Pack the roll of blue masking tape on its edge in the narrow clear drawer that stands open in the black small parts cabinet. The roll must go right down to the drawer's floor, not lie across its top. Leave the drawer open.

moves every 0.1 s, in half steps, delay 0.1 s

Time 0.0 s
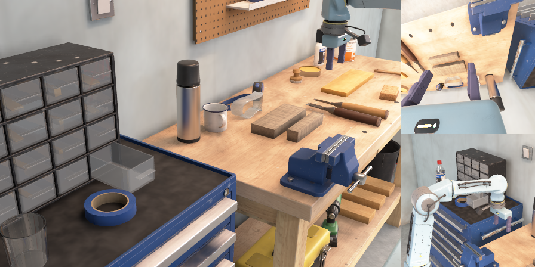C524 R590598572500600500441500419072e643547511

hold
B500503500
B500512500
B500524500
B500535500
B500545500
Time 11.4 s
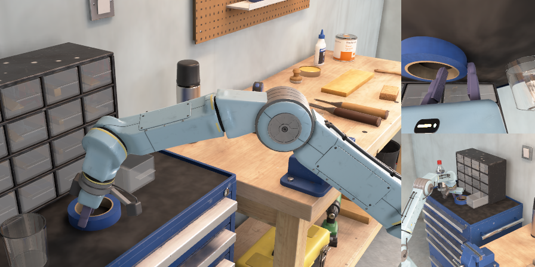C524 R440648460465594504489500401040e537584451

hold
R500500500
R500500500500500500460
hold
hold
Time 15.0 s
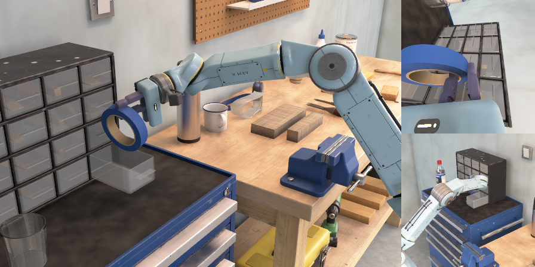C524 R456597497420516443493402482018e573576498

R513510529478506509500
R509512520486504507500
R504508508
R502504502498500502500
R500500500
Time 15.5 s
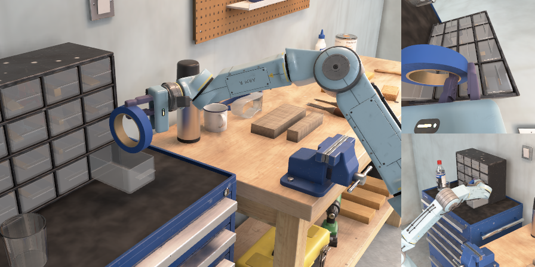C524 R460599504416501445500400499018e577580505

hold
R498502500
R496514502
R492526504
R490536504
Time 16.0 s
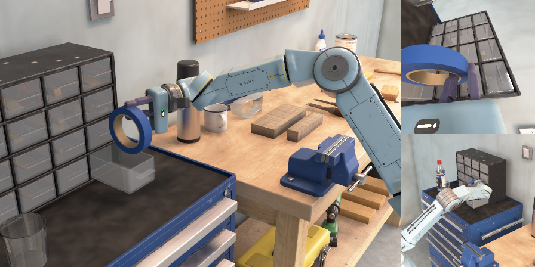C524 R459600505416500445500400499018e576581506

R490538504500502500500
R490536506
R490534506
R490534506
R492532506
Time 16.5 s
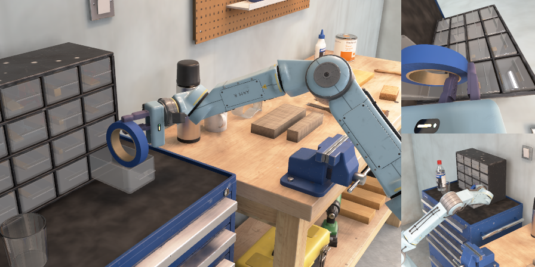C524 R456610506416500446500400499018e573586510

R492528506
R494524504
R496518502
R498512502
hold
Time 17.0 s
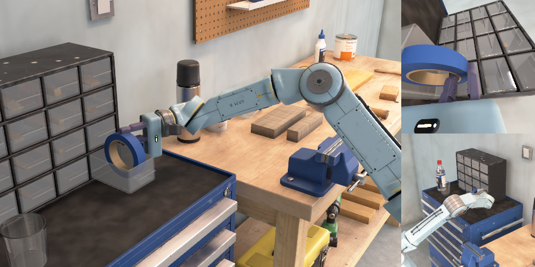C524 R455617508416500446500400499018e571591512

hold
R500500500
hold
R500500500500500500515
hold
hold
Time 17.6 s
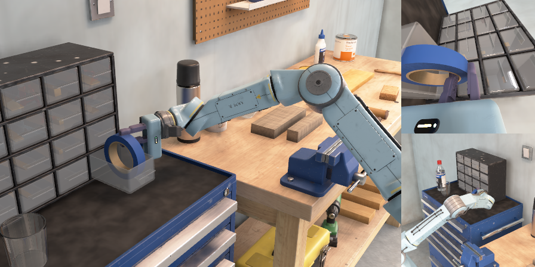C524 R454618508416500446500400499020e571591512

hold
hold
R500498500
R502494502
R511492513
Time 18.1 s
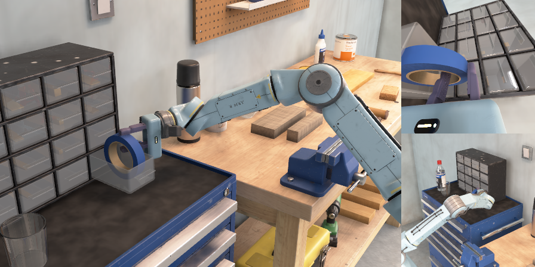C524 R454618508416500446500400499033e571591512

R521492527
R532494540
R540492544
R550478542
R554466531500500500539
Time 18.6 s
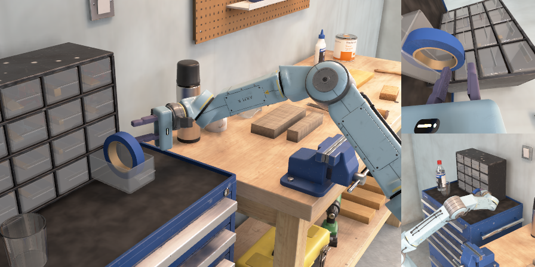C524 R462615517416500446500400499033e576590514

R545466520
R526476509
R512486501
hold
hold
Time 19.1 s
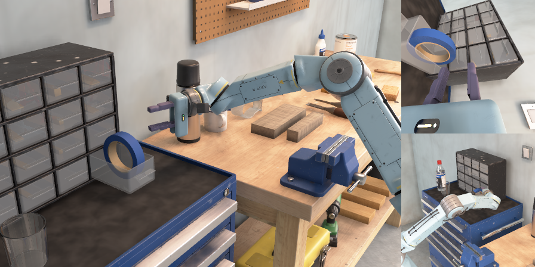C524 R470609521416500446500400499043e583585514

hold
hold
hold
hold
hold
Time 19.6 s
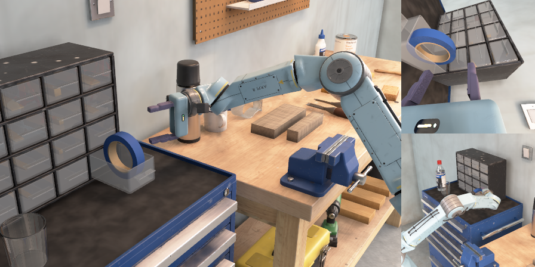C524 R470609521416500446500400499072e583585514

hold
hold
hold
hold
hold
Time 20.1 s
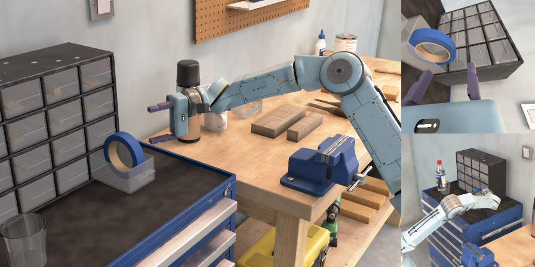C524 R470609521416500446500400499072e583585514

done
